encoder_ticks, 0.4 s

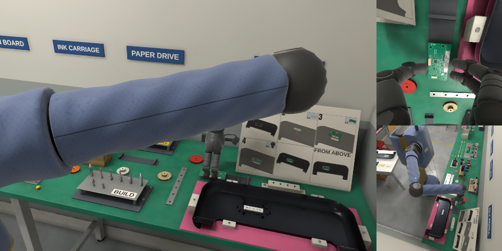R joints 106 57 -121 98 -72 6 -56, 746 -483 30, 0 0 -100, -100 -10 0, 48, tips 0 -36 159, 15 34 161, -15 35 161. Torso joints 644. Base. Camera -143 -681 680, 84 29 -45, 33 -94 2
3259,2696,666,3168,1233,2114,1416,48,0,-36,159,15,34,161,-15,35,161,644,0,0,2048

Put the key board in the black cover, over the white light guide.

3245,2696,666,3165,1245,2105,1415,49,0,-36,159,15,35,161,-15,35,161,644,0,0,2048
